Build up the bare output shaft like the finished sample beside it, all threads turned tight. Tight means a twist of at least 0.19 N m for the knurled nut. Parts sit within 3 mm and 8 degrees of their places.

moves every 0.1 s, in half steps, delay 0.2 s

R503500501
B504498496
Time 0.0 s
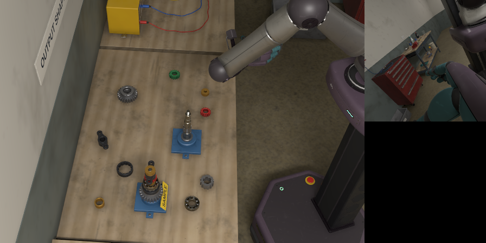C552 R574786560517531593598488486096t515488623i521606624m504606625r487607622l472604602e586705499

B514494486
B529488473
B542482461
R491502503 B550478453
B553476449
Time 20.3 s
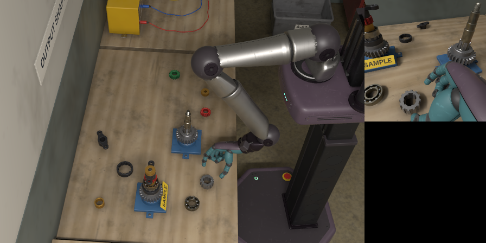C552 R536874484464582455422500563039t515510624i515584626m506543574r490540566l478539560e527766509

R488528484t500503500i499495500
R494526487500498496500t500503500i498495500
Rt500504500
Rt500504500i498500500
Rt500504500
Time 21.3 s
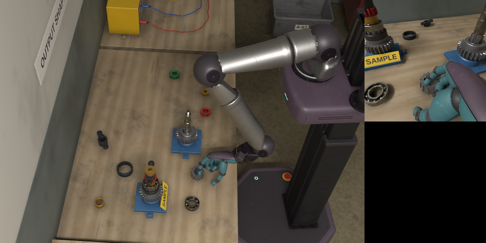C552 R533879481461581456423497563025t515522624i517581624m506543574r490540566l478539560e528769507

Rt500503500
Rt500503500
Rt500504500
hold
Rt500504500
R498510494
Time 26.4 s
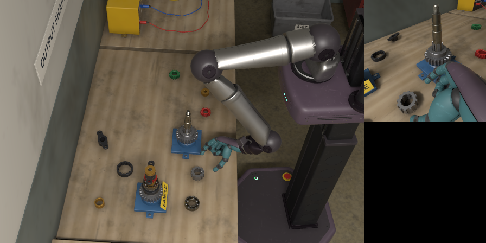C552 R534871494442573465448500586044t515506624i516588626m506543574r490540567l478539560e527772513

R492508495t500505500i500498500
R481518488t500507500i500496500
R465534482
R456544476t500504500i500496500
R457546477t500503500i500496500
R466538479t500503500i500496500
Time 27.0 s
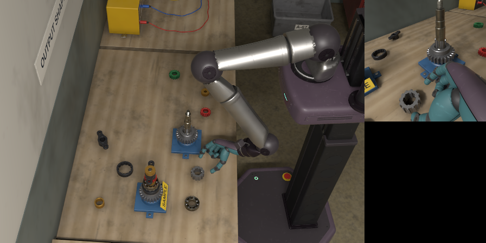C552 R530876492442573465448500586036t515513624i516583626m506543574r490540567l478539560e527773513

R479524489t500503500i500496500
Rt500503500i500495500
Rt500504500i500495500
R501500502t500504500i500495500
Ri500495499r500500499
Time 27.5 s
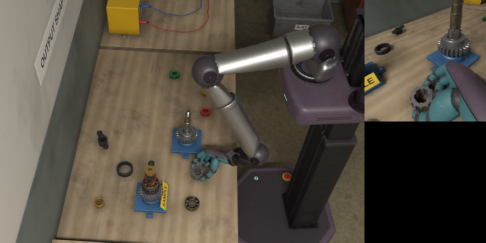C552 R525881489442573465448500586029t515517624i516577626m506543574r490540567l478539560e528775512

Rt501513498i501487497m500500498r500500497l501500498
R501490502t501522495i502479495m500500497
R502474503t501523495i502479495m500500497r500500497l501500497
R499446513500502500500t502524495i503477495m500500497r500500497
R495420522498504501500m500500497r500500497l501500498
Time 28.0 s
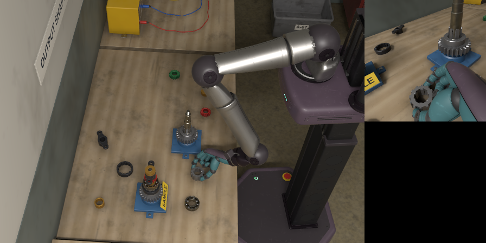C552 R525881489442574465448500585025t515519624i515575625m506544572r490540564l479539558e527774512

R492398536499504503500m500500497r500500497l500500498
R488386545498506504500i502477494m500500497r500500497l500500498
R486380553498508504500
R484380557498512504500m500500497r500501497l500501498
R485384562499518503500
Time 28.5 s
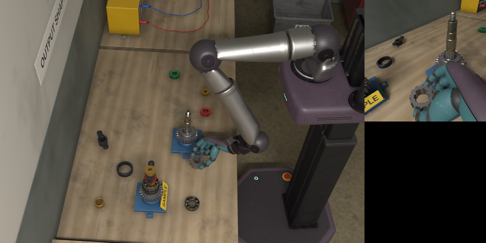C552 R523863495440573466451500587025t514519624i516574625m506544567r491540559l479539554e525756520

R486386563500524500500e520386573
R486390568502530499500m500501498r499501499l500501499
R484394576501532497500
R485414581501530497500
R485440585501526497500t504523494r500501499l500501499
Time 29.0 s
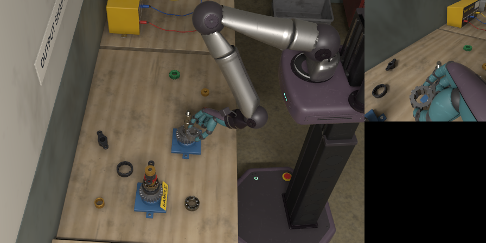C552 R519839508436573476464500593025t514519624i516574625m506544563r490541557l478541552e529731534

R487472577502520499500
R489498561500514500500
R493512542
hold
hold
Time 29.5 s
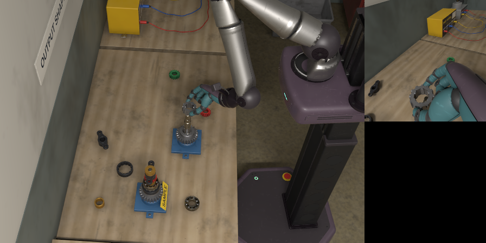C552 R516830524434574486480500598025t516519624i516574625m506545563r490542556l478542551e535721545

hold
hold
R504514500502500499500
R504532500
R504556500503502498500
R503574501e468584487
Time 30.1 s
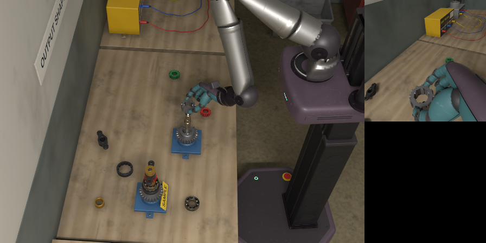C552 R516833525434574487480500598025t516519624i516574625m506545563r490542556l478542551e534724545

R503588501e468598490
R503594501e471602488
R503582501
R503566501
R503546501t501522495r500501500
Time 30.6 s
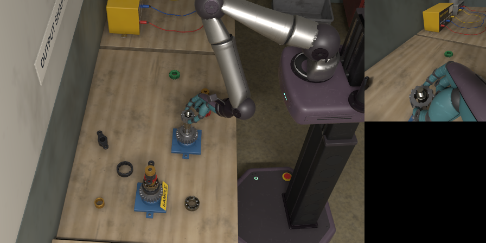C552 R516851525434574489481499598025t516519624i516575625m506545563r490542556l478542551e528743542

R503534501
R503528501
R503526501
R503526501
R503524501
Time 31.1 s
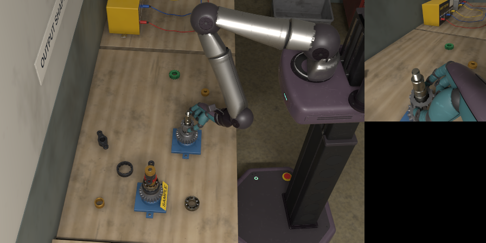C552 R516859525434574489481498598025t515519624i516575625m506545563r490543556l478542551e526751540

R504518500
hold
hold
hold
R503498501t501517496i502482496
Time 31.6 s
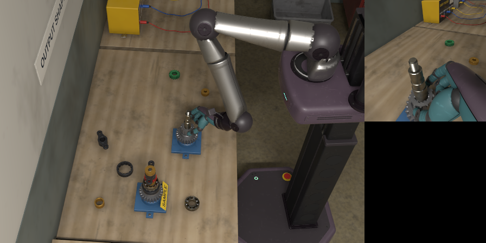C552 R516863525434574488481499598025t516519624i516575625m506545563r490543556l478542551e526754540

R503496501t500506499i500494499
Rt500499500i500501500
R503494501t500497500i500503500
R508480502500498500500t500495500i500504500
R514462503498496501500t500483500i500516500m500499505r500498504l501498502
R518430505498492501500t500481500i500520499m500498507r500499504l500499503
R517404504500488500500t500487500i500513499m500499507r500498507l501498505
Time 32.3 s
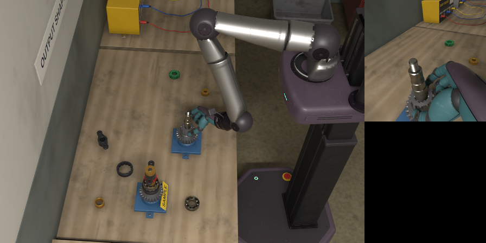C552 R517860525434574488480499598038t516511624i516584626m506544564r490542557l478542551e526752540

R498386497500482500500t499495500i499503500m500500506l500499503
R474384485499478498500m500501504r500500503l501498503
R441400471499474498500i500499500r500500502l501499503
R417424455500474500500m500500501r500500502
R402462441500474500500m500500501e526440496
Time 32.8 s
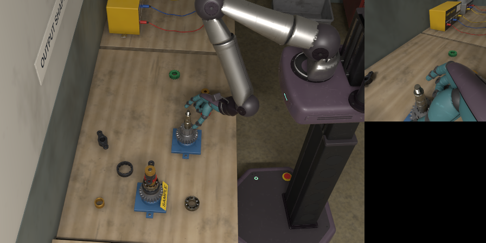C552 R516841524436575480470500595057t515498624i515596626m506543573r490541564l479539557e532727543

R394494437498474501500r500500501l500500501
R396532440497474502500
R403558448496476505500
R415584459497480507500
R422598466495482508500
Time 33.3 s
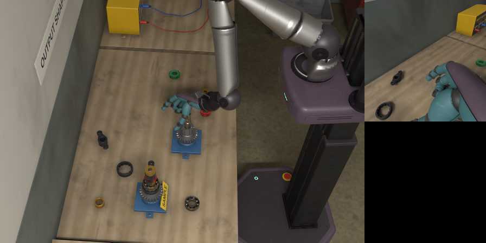C552 R495837512441574468453500588057t515498624i515596625m506544574r490540566l479539559e534724541

R427608475496484509500
R432612479494486509500
R437612483495488508500
R440608483495488508500
R450590484
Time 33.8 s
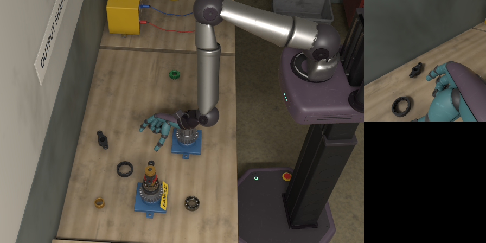C552 R477860504442569458442500581057t515498624i515596625m506544574r490540566l479539559e527746538

R461568487498494504500
R477538493
hold
hold
hold
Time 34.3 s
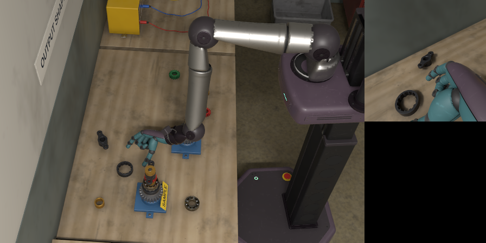C552 R469873501442567454438500578057t515498624i515596625m506544574r490540566l479539559e525760536

R503500501
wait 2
R494506494t501504500i500494500
R483516487
R467532474499500498500t500504500i500494500
R458540467t500504500i500494500
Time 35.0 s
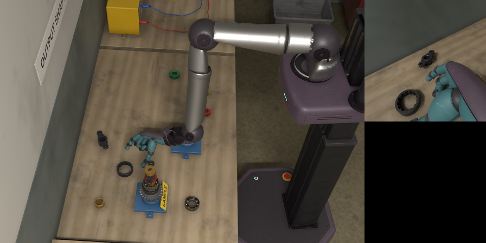C552 R468874500442567455438499579051t515501625i515591625m506544574r490540566l479539559e525761535

R458540467t500504500i500494500
R467534474t500504500i500494500
R480522484t500504500i500494500
Rt500504500i500494500
R499502498t500504500i499500500
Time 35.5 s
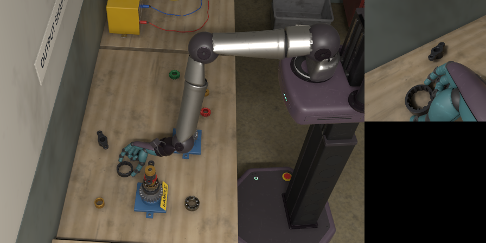C552 R460882494442568454438500579040t515508625i515581625m506544574r490540566l479539559e526770529

Rt500499500i500499500
Rt500506500i500492500m500500499r500500499
Rt501515499i502484498m500500497r500500497l500501498
R504488502t501521498i502480497l501500497
R508470505m500500497r500500497l501500497
R519442512500502500500t502522497i502479496m500500497r500500497l501500497
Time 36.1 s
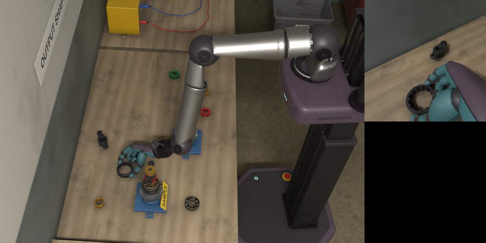C552 R459883494442568454438500579037t515509624i515578625m506544572r490540563l479539557e526770529

R537416521502504499500m500500497r500500497
R557398530502508499500m500500497r500500497l500500498
R571390538502508499500m500500497r500500497l500500498
R580390544501510497500
R585392548501512497500m500500497r499501498l500501498e519394542
